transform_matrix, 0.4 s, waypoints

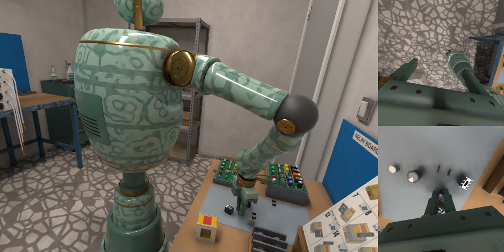R 181 -421 21, 0 0 -100, -63 -78 0, 14. L 365 436 439, 0 -1 -100, 0 -100 1, 110. Base. Camera -448 -634 554, 74 59 -32, 64 -77 7
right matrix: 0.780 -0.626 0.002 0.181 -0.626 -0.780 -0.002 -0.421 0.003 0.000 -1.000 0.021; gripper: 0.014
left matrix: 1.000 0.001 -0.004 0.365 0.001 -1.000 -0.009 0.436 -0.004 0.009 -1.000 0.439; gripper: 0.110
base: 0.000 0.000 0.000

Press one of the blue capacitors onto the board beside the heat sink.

right matrix: 0.820 -0.572 0.004 0.193 -0.572 -0.820 -0.003 -0.412 0.005 0.000 -1.000 0.074; gripper: 0.000
